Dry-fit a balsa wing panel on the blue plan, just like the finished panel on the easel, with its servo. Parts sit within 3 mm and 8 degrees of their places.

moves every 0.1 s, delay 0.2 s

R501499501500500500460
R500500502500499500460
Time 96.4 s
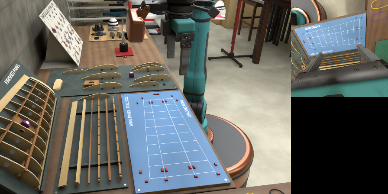C529 R522575423500600500518500402110

R497503502500496500460
R493507503500492500460
R489512504500489500460
R485516505500485500478
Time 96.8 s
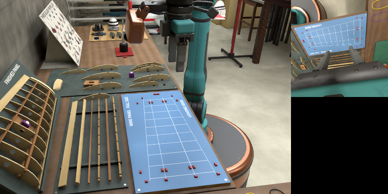C529 R520576423500600500523500403039

R482519505499482500500
R480522505499479500500
R478524506500478501500
R478524506500478501500
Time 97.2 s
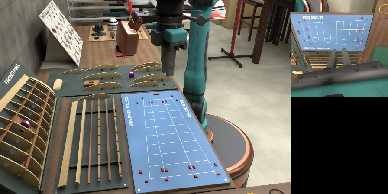C529 R514583424501600500544500410017

R477524506500478501500
R478524506499478500500
R477524506499478500500
R478524506500478500500
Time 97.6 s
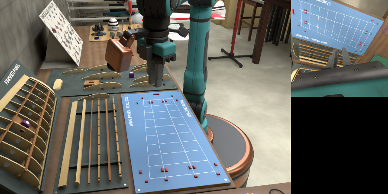C529 R505593426500600500568500426017

R477524506500477501500
R478525506500477501500
R478524506499478500500
R478524506500478500500
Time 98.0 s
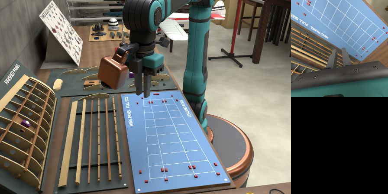C529 R496602428500600500586500450017

R477524506500478500500
R477524506500478501500
R478524506500478500500
R478523505500478500500
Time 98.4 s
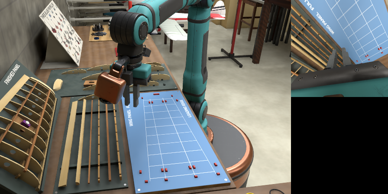C529 R488612430500600500597500476017

R479523505500479500500
R481523505499481501500
R484522505499484501500
R489520504500489500500
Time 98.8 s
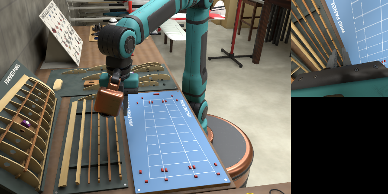C529 R480621431500600500600500503017

R494517503500494500500
R498511501500497500500
R500505501
hold
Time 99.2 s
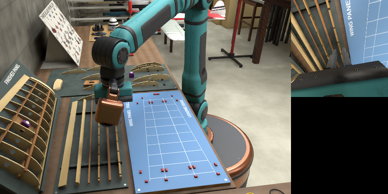C529 R476628432500600500599500514017

R501499501
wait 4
R501497502
hold
hold
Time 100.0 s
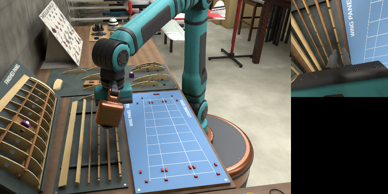C529 R476629432500600500599500515017

hold
R501499501
R501503501
R502507501
R501512500
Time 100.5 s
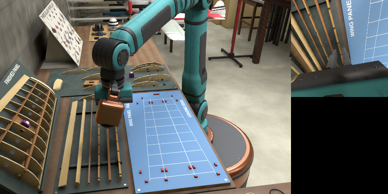C529 R477629432500600500599500515017

R501514500
R501513500500500501500
R501510501
R501505501
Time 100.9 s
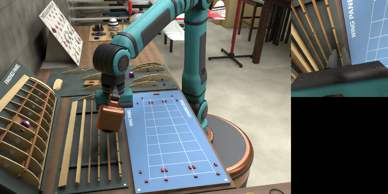C529 R477634432500600500599500515017

hold
hold
R501498501499500500483
hold
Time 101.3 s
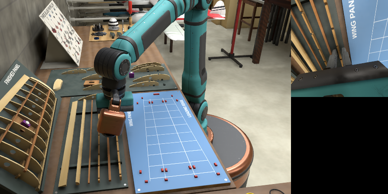C529 R477636432500600500599500515017

hold
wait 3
R501493501
R503486501
R509479502
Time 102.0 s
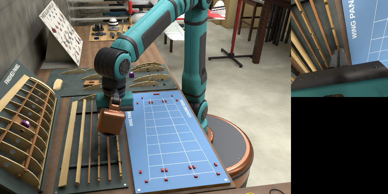C529 R477636432500600500599500515004

R518476503
R531481504
R542489505
R551496505
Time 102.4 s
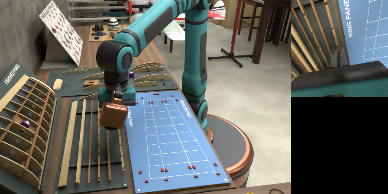C529 R483628433499600500599501514004

R557498506
R560499507
R561499507
R557499506
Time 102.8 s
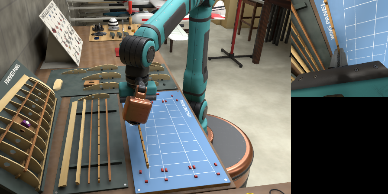C529 R500627434499600500599501515004

R551501505
R540508504
R530515504501500499500
R517517503
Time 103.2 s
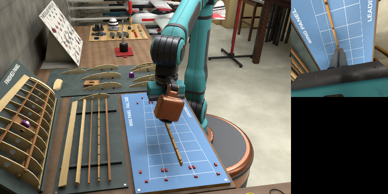C529 R520628436499600500599501515004

R509514502
R503508501
hold
hold
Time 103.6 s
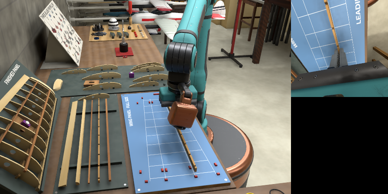C529 R526634437500600501599500515004

hold
R500500501499500500500
R500502501
R500503502
R501503502
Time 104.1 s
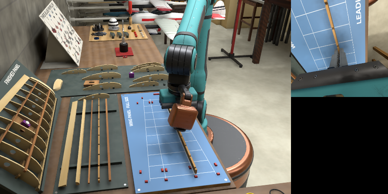C529 R526635436500600500599500515004

R501503501
R501503501
hold
hold
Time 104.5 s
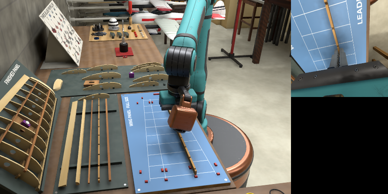C529 R526636437500600500599500515004

hold
R501499501500500500510
R501499501500500500509
hold
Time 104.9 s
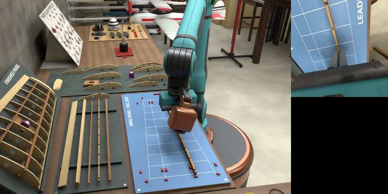C529 R526637437500600500599500515014

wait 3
R500492501
R500484501
R497473500
R492468500500500500504
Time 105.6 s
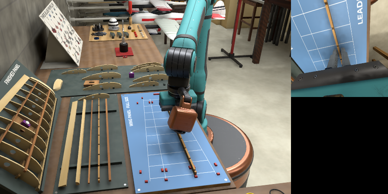C529 R526635437500600500599500515013

R479472498
R466481498
R452491496
R443496495
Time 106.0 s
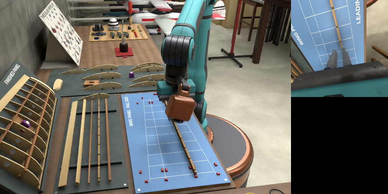C529 R521625436500600500599500515017

R438499495
R437499494
R436499494
R436499494
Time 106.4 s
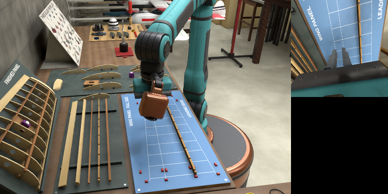C529 R500624434501600500599499515017

R438499495
R442500496
R451504496
R462508497
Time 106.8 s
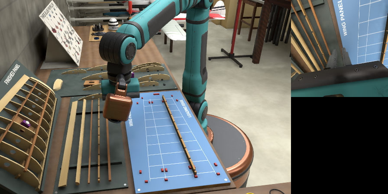C529 R476624431501600500599499514017

R477511498
R488512500
hold
R500503501
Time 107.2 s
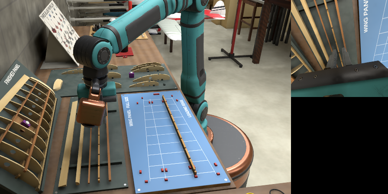C529 R463628430501600500599499514017

hold
hold
hold
R501502501
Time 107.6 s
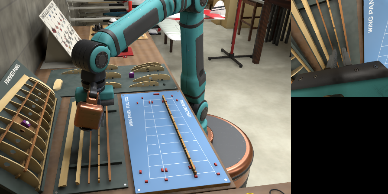C529 R463629430500600500599500515017

R501506501
R501511501
R501513501
R501512501
R502508501
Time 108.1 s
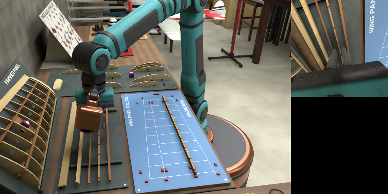C529 R463632430500600500599500515017

R502504501
hold
hold
R500499501500500500483
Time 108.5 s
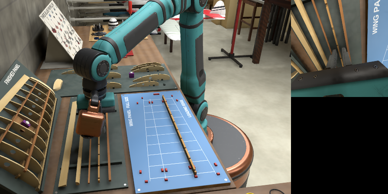C529 R463636430500600500599500515017

hold
hold
R501498501
hold
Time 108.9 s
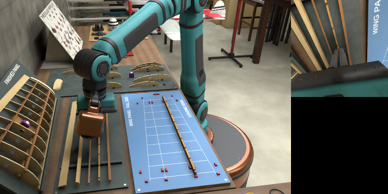C529 R463636430500600500599500515003

hold
R501493501
R502487501
R509479502
R517476502500501500500
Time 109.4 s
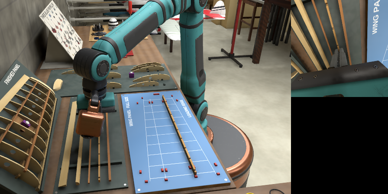C529 R463634430500600500599500515003

R529481503
R539489505500502500500
R549496506500502500500
R555497507499503500500
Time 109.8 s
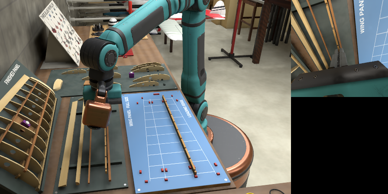C529 R472628431500600500599500513003

R558498506
R559499506500502500500
R555500506500502499500
R549502505500502499500
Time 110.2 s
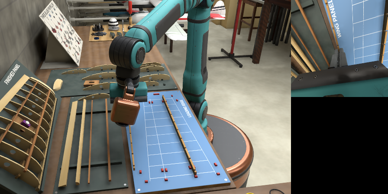C529 R496628433499600500599501510003

R538508505
R527514503500501500500
R515516502
R508513501
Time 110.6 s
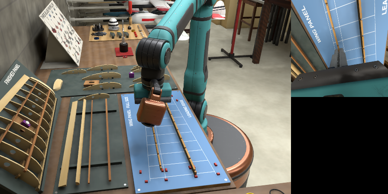C529 R508630434499600500600501508003

R503507501
hold
hold
hold
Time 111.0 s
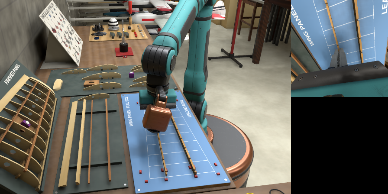C529 R510634434499600500600500508003

R500501501
R500503501
R500504501
R501503501
R501503501
R501503501
